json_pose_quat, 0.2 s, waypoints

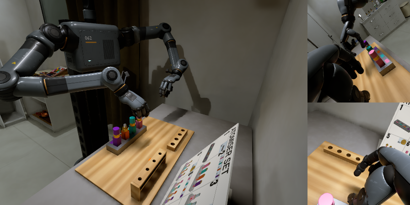R 476 -38 153, -12 34 -93, 98 16 -7, 22, tips 16 20 123, 26 73 125, 6 44 75, -13 40 66. L 446 194 182, 5 -33 -94, -12 93 -34, 36, tips 17 -20 123, 26 -73 125, 6 -72 124, -13 -40 67. Camera 925 -482 493, -58 70 -40, 76 65 4
{"right": {"position": [0.476, -0.038, 0.153], "rotation": [0.157, -0.642, -0.745, -0.090], "gripper": 0.022, "thumb": [0.016, 0.020, 0.123], "index": [0.026, 0.073, 0.125], "middle": [0.006, 0.044, 0.075], "ring": [-0.013, 0.040, 0.066]}, "left": {"position": [0.446, 0.194, 0.182], "rotation": [0.014, -0.062, 0.983, -0.171], "gripper": 0.036, "thumb": [0.017, -0.020, 0.123], "index": [0.026, -0.073, 0.125], "middle": [0.006, -0.072, 0.124], "ring": [-0.013, -0.040, 0.067]}}

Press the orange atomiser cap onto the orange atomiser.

{"right": {"position": [0.509, -0.060, 0.136], "rotation": [0.134, -0.770, -0.613, -0.115], "gripper": 0.021, "index": [0.026, 0.072, 0.124], "ring": [-0.013, 0.040, 0.067]}, "left": {"position": [0.446, 0.195, 0.182], "gripper": 0.035}}
